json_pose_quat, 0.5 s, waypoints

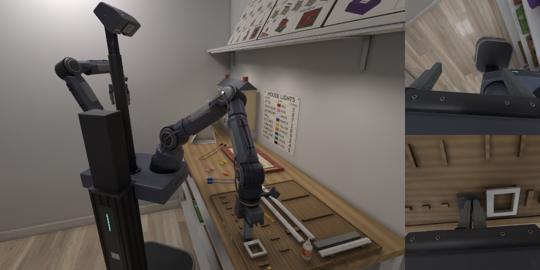R -200 -595 915, 0 0 -100, -82 -57 0, 3. L 321 310 1231, 0 0 -100, 0 -100 0, 110. Base. Camera -807 -672 1471, 89 34 -32, 34 -94 -3
{"right": {"position": [-0.200, -0.595, 0.915], "rotation": [0.001, 0.887, -0.461, -0.002], "gripper": 0.003}, "left": {"position": [0.321, 0.310, 1.231], "rotation": [0.000, -1.000, 0.000, 0.000], "gripper": 0.110}, "base": [0.000, 0.000, 0.000]}

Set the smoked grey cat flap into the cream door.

{"right": {"position": [-0.200, -0.595, 0.940], "gripper": 0.000}, "left": {"rotation": [0.001, -1.000, 0.000, 0.001]}}
